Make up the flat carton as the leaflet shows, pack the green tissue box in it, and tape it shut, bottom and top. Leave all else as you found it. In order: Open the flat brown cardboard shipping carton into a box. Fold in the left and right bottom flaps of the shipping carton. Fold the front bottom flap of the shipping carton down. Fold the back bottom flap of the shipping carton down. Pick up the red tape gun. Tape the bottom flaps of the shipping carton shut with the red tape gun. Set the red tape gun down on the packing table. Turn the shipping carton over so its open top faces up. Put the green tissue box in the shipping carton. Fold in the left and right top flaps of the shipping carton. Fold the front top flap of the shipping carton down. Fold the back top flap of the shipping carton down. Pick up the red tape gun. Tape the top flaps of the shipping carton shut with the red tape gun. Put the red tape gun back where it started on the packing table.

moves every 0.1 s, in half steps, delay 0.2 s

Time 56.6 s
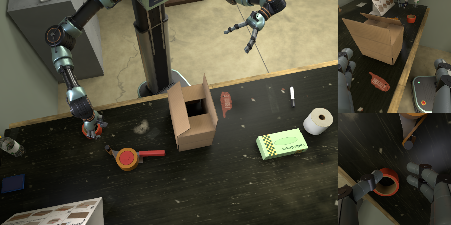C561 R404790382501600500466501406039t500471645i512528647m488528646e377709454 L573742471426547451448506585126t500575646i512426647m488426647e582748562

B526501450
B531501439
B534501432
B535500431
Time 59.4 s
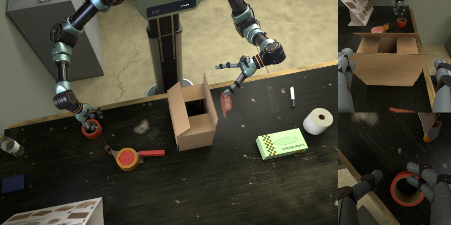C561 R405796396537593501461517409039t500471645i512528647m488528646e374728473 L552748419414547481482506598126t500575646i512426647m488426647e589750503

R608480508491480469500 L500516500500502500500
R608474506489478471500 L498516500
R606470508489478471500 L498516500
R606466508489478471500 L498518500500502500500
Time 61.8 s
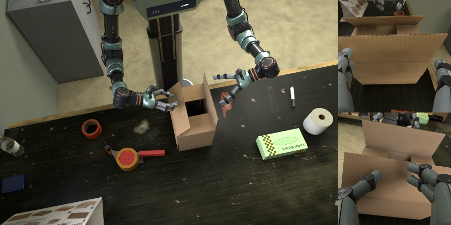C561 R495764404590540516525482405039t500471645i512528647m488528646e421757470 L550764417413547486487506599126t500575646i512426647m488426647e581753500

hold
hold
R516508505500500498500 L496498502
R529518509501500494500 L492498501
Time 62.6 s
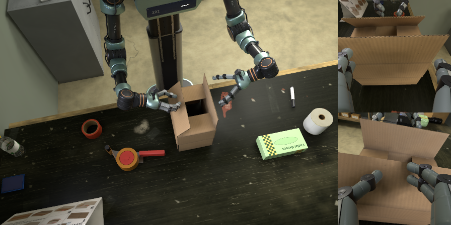C561 R500768405592536516524481405039t500471645i512528647m488528646e428759473 L549764416413547486487507599126t500575646i512426647m488426647e580754500

R508544503501500488500 L488498501
R502546502501500490500t500499501 L488498501
R498540502501500494500 L490498501
R496536502t500498501 L486498499
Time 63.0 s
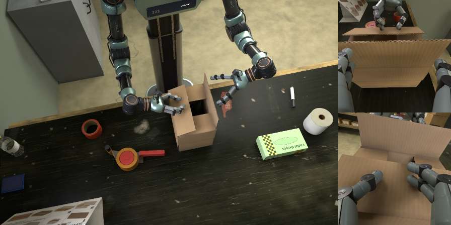C561 R504776406595527517523480405039t500472645i512528647m488528646e430759474 L546764416413547486487507599126t500575646i512426647m488426647e578754500

R496522502 L472496495500498502500
R496522500 L461498492499498506500
Rt500496501 L455502490499500508500
Rt500495501 L453506488497502508500
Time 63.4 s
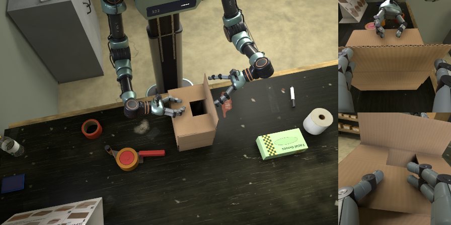C561 R504779406596524517522480404037t500474645i512528647m488528646e431759473 L542764416412546485486507599126t500575646i512426646m488426647e573756499

Rt500495501m500500501 L451514490497502510500
Rt500494502 L453520490499502512500
L461530492499500514500t500499500
Rt500494502 L470540493497500514500m500501500
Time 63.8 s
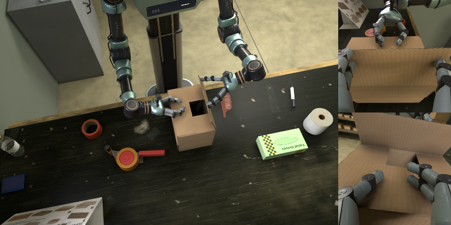C561 R503779406596524518522481404038t500473645i512528647m488528647e430759472 L533766415409539485486507599126t500576645i512425646m488425647e566757499

Rt500494501 L480550496497500514500
Rt500493501 L492554497497500512500
L500552498499498510500t500498501
Rt500493502 L504542498497496506500m500501500
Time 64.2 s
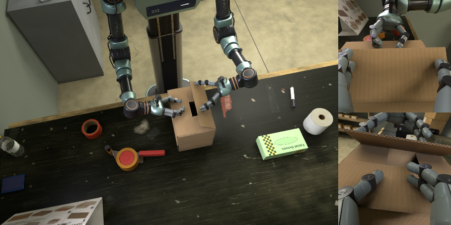C561 R503779406596523518522481404038t500473645i512528647m488528647e431759472 L527773414406529485486507599126t500576645i512426646m488426647e563758499

Rt500492502 L498528500500484504500
L488514501502470502500t500497501
Rm500501500 L482506500502460500500
Rm500501499 L484504501502458500500
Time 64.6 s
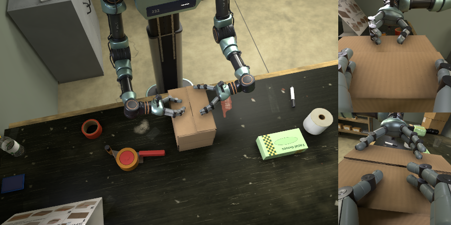C561 R504779406596523517522481404038t500472645i512528647m488527647e431759472 L527779413406524478479506597126t500576645i512426646m488427647e561759504

L490506497500458500500
L494506495500458500500
Rt500492501 L495508493500456500500m500499500
Rt500491501 L495508491500460498500
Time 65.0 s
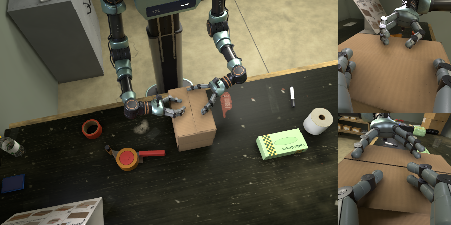C561 R504779406596523517522481404039t500472645i512528647m488528646e431759472 L524779412415524452452507588126t500574646i512426647m488427647e553762518

L499508494500474498500t500499500
Lt500501500m500497499
Rm500500501 Lm500497499
Rt500490502 Lm500496498
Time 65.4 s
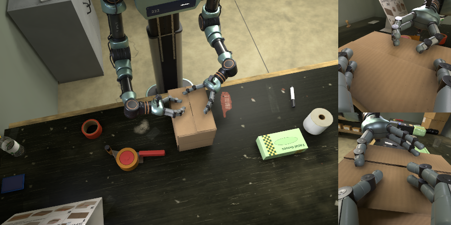C561 R504779406596523517522481404039t500472645i512528647m488528646e431759472 L523779411428523435435508576126t500574645i512426647m488428647e546761525

R494516501 Lt500499500
R480486498 Lm500495498
R463454493497500506500
R451436482497502508500 Lt500498501m500494498
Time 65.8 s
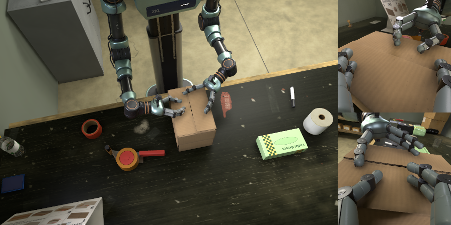C561 R504779406596524517522481404039t500471645i512528647m488528647e430759473 L523779411428523435435508575126t500576645i512426647m488429647e545761525

R450448473499504516500t500505499 Lm500493497
R461468460500506526500t500507499
R476488452501508532500t500507499 Lt500498501m500493497
R483506448501508534500
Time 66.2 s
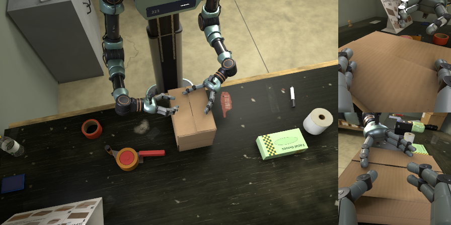C561 R493769401593533515521482404045t500465646i512528647m488528647e421756468 L523779411428524435435507575126t500575645i512426647m488427647e546761525

R480518450501510538500
R478526452501510538500
R474530453503510538500
R470532455503510538500
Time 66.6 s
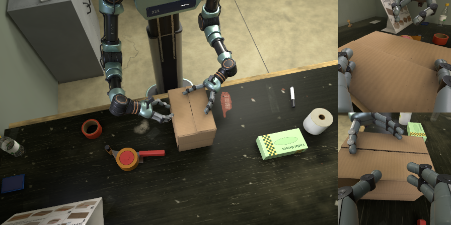C561 R489771391582556509519489402041t500470646i512528647m488528647e423754460 L523779411428524435435507575126t500576645i512426647m488426646e545761525

R468534459501510538500 Lt500497501
R465536461501510538500
R462540458500510540500
R459540460500508540500
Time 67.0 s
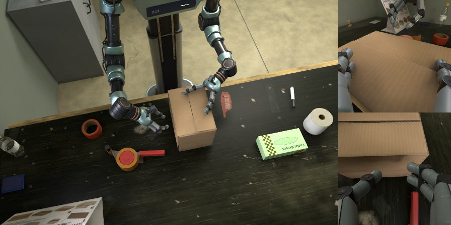C561 R481779381565576505514495401040t500470646i512528647m488528647e428751453 L523779411428524435435507575126t500575645i512426647m488426646e545761525

R457540462500508540500
R455542466500510540500
R455544466498510540500 Lm500496498
R455546468499508538500
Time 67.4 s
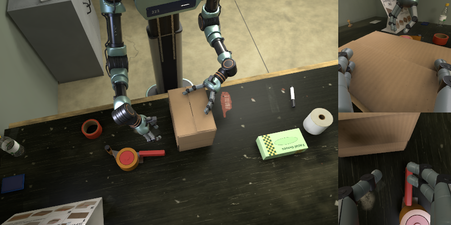C561 R472788373541591503508500400040t500470646i512528647m488528647e434748447 L523779411428524435435507575126t500575645i512426647m488425646e545761525

R453552470499506538500 Lt500497502
R451564469498506540500
R454568472497506536500 Lm500496499
R471546483498504524500
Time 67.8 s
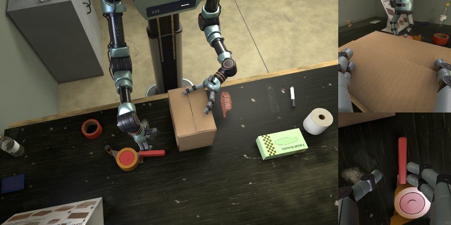C561 R461799366515599502503501400040t500470646i512528647m488528647e439744442 L523779411428523435435507575126t500575646i512426647m488426646e545761525

hold
R500500500
R502500502 Lm500497499
Lt500498500
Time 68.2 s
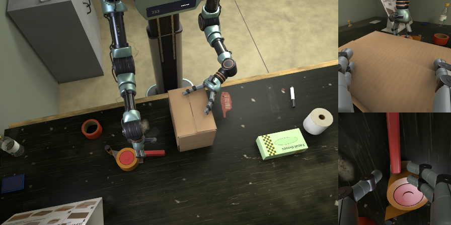C561 R455807362500600501500501400040t500470646i512528647m488528647e441743440 L523779411428523435435507575126t500575646i512426647m488425647e545761526

R500504500 Lm500498499
R502532500 Lt500499500
R504560500500498500500
R506568501 Lm500498498
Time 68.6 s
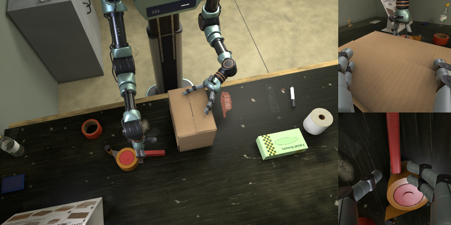C561 R455808362501600501500501400040t500470646i512528647m488528647e441742440 L523779411428523435434507575126t500574646i512426647m488425647e545761526

R504560500
R502536500 Lt500499500m500498499
Lm500498499
hold
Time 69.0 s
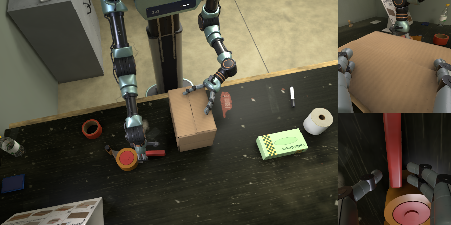C561 R456822363500600501501501400040t500470646i512528647m488528647e443739437 L523779410428523435434507575126t500575646i512426647m488426646e545761526

hold
Rt500505500i500495500m500495500 Lt500499501m500499500
Rt500506500m500494500
Rt500506500i500495500m500494500
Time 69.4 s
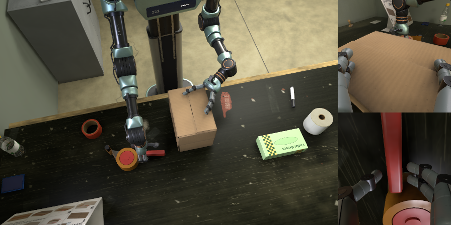C561 R456822362501600501501501400040t500471646i512527647m488528647e443740437 L523779410428523435434507575126t500575645i512426647m488425646e545761525

Rt500506500i500495500m500494500
Rt500506500i500495500m500494500
Rt500506500i500495500m500494500 Lt500499500
Rt500506500i500495500m500494500
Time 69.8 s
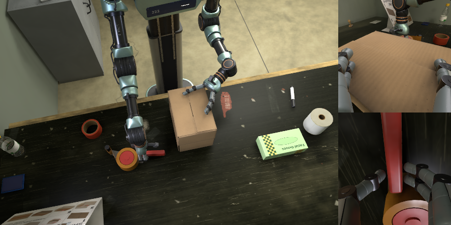C561 R456822362501600501501501400026t500478646i512521647m488521647e443740437 L523779410428523435434507575126t500575646i512426647m488426646e545761526

Rt500506500i500495500m500499500
Rt500506498i500496499m500494498
R500500502t500517492i500488495m500486494
Rt500526486i500480491m500478490
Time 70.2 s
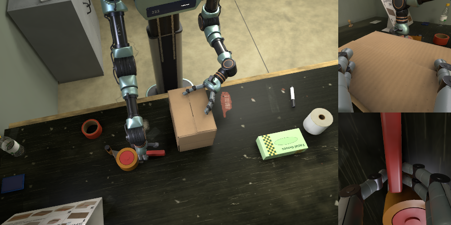C561 R456822362501600501501501400019t500483647i512518647m488518648e443740437 L523779410428523435434507575126t500575645i512426647m488426646e545761526

Rt500527485i500478490m500476490
R500494502500500498500t500528485i500477490m500476490 Lm500499500
R494474501499500486500t500527485
R490450501501500470500
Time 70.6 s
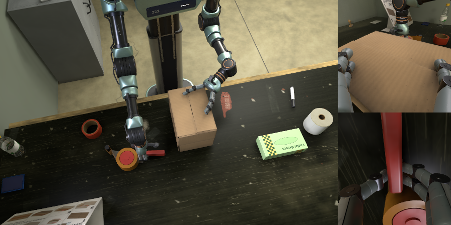C561 R456822362501600501501501400016t500484645i512517646m488517647e443740437 L523779410428523435434507575126t500575645i512426647m488426647e545761526

R484436499501500462500m500475489 Lt500499501m500499500
R482434498499500462500
R480436500499500462500
R476438500501500462500t500525487
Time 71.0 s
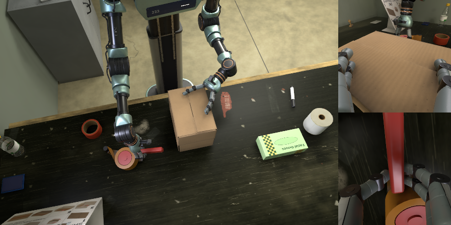C561 R454811362524597501501501400015t500486644i512518647m488518647e432743440 L523779410428523435434507575126t500575646i512426647m488426647e545761526

R472442499501500462500 Lm500500499
R468444499499500462500
R466448501499500462500
R462448501499500462500
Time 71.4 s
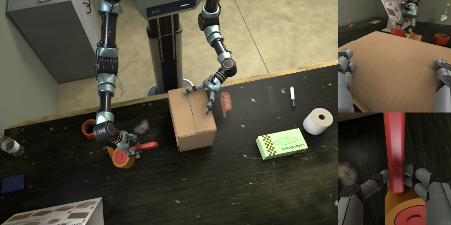C561 R449799362550587501502501400016t500486644i512518647m488518647e419741441 L523779410428523435434507575126t500575646i512426647m488426647e545761526

R462446501501500464500
R460438498501500466500
R466428499499500470500
R472418499499500472500
